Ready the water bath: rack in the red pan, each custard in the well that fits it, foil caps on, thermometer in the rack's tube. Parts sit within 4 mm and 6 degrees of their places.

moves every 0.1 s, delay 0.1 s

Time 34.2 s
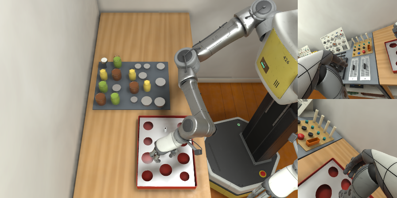C557 R516779359500600500402500480039t514523634i525578635m507578635r489543571e544735454 L593729310500600500586500551104t509510633i525388635m506387635r489387631e699659306

R496487515500499500500t499495500i500505500m500505500
R491486529500498500500t499492500i500508500m500508500
R487489542500497500500t498490500i500510500m500510500
R485491551500497500500t498489500i500511500m500511500e485501548
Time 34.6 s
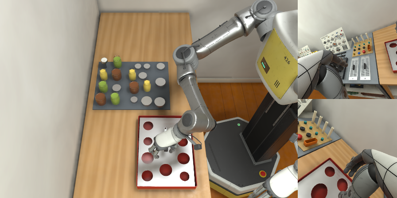C557 R514775364500600500402500479049t513518634i525583635m507583635r489543571e541734460 L594728309500600500586500551104t509510633i525388635m506387635r489387631e699659306

R484493554500496499500i500508500m500508500e486498552
R484495554500495499500e489498554
R484497554501495499500e493498554
R483498555501495500500e496497554
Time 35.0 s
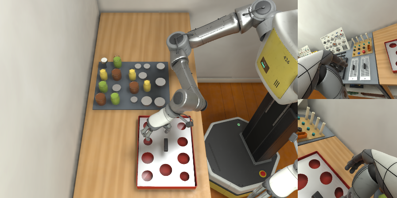C557 R508773382500600499403500474070t512508634i525594636m507594635r489543571e535734481 L594728310500600500586500551104t509510633i525388635m506387635r489387631e699659306

R483498555500495500500e499496554
R484499555500495500500
R484499554500495499500
R484500554500495499500
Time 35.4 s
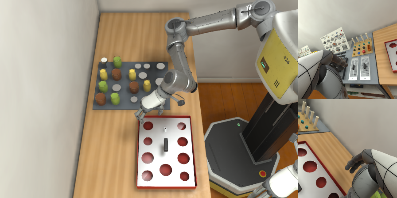C557 R500772407499600499406499466071t512508634i525594636m507595635r489543571e535733505 L594728310500600500586500551104t509510633i525388635m506387635r489387631e700659306

R483500554500495500500e510490551
R483501554501495500500
R484503555501495500500
R484505554500495500500
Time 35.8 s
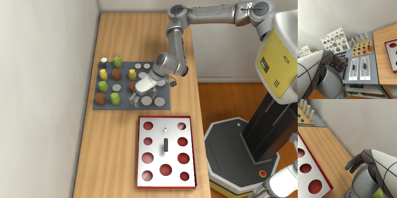C557 R493772429500600500409500459071t512508634i525594636m507595635r489543571e539730526 L594728310500600500586500551104t509510633i525388635m506387635r489387631e700659307

R484507554500495500500
R484510553500495499500
R484514552500496500500e519490534
R485520550500497500500
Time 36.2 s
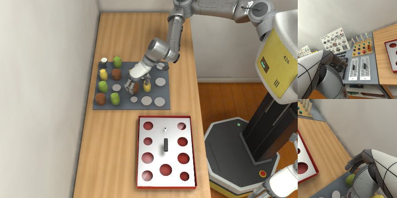C557 R487776450500600500412500453071t512508634i525594636m507595635r489543571e547726544 L594728310500600500586500551104t509510633i525388635m506387635r489387631e700659307

R486526546500497500500
R489533537499498500500
R493538526
R497534515500499500500
